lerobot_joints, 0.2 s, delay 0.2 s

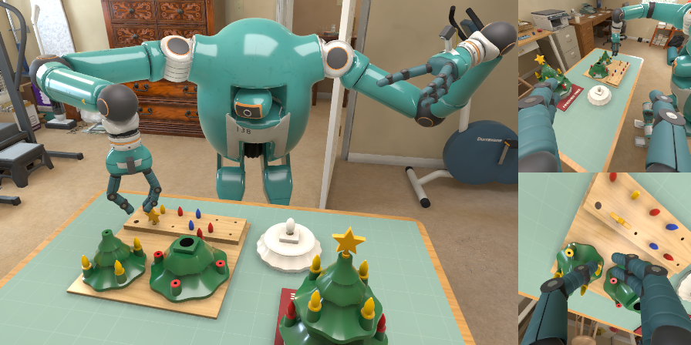R joints 81 81 -53 112 88 -88 -60, 477 -297 123, 1 0 -100, -34 94 0, 19, tips 0 -18 145, 12 18 147, -12 17 147. L joints 43 62 34 107 -56 95 -127, 428 290 365, 19 -90 -40, -98 -19 -4, 126, tips 0 75 145, 12 -74 147, -12 -74 147. Torso joints 386. Base. Camera 1129 -82 553, -87 8 -48, 8 100 1
{"right_j1.pos": 80.9, "right_j2.pos": 81.4, "right_j3.pos": -52.7, "right_j4.pos": 112.1, "right_j5.pos": 88.4, "right_j6.pos": -88.0, "right_j7.pos": -59.6, "right_grip.pos": 15, "right_thumb_x.pos": 0.0, "right_thumb_y.pos": -18.4, "right_thumb_z.pos": 145.5, "right_index_x.pos": 11.5, "right_index_y.pos": 17.8, "right_index_z.pos": 147.1, "right_middle_x.pos": -11.5, "right_middle_y.pos": 17.4, "right_middle_z.pos": 146.7, "left_j1.pos": 42.8, "left_j2.pos": 62.4, "left_j3.pos": 33.6, "left_j4.pos": 106.9, "left_j5.pos": -56.4, "left_j6.pos": 95.4, "left_j7.pos": -126.7, "left_grip.pos": 100, "left_thumb_x.pos": 0.0, "left_thumb_y.pos": 75.2, "left_thumb_z.pos": 145.4, "left_index_x.pos": 11.5, "left_index_y.pos": -74.1, "left_index_z.pos": 146.5, "left_middle_x.pos": -11.5, "left_middle_y.pos": -74.1, "left_middle_z.pos": 146.5, "t1.pos": 386.4, "forward.pos": 0.0, "left.pos": 0.0, "turn_left.pos": 0.0}

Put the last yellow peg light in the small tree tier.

{"right_j1.pos": 72.7, "right_j2.pos": 87.6, "right_j3.pos": -52.7, "right_j4.pos": 130.6, "right_j5.pos": 85.0, "right_j6.pos": -81.7, "right_j7.pos": -54.3, "right_grip.pos": 15, "right_thumb_x.pos": 0.0, "right_thumb_y.pos": -18.5, "right_thumb_z.pos": 145.4, "right_index_x.pos": 11.5, "right_index_y.pos": 18.5, "right_index_z.pos": 147.1, "right_middle_x.pos": -11.5, "right_middle_y.pos": 18.1, "right_middle_z.pos": 146.7, "left_j1.pos": 42.8, "left_j2.pos": 62.5, "left_j3.pos": 33.6, "left_j4.pos": 106.9, "left_j5.pos": -56.5, "left_j6.pos": 95.4, "left_j7.pos": -126.7, "left_grip.pos": 100, "left_thumb_x.pos": 0.0, "left_thumb_y.pos": 75.2, "left_thumb_z.pos": 145.4, "left_index_x.pos": 11.5, "left_index_y.pos": -74.1, "left_index_z.pos": 146.5, "left_middle_x.pos": -11.5, "left_middle_y.pos": -74.1, "left_middle_z.pos": 146.5, "t1.pos": 386.4, "forward.pos": 0.0, "left.pos": 0.0, "turn_left.pos": 0.0}
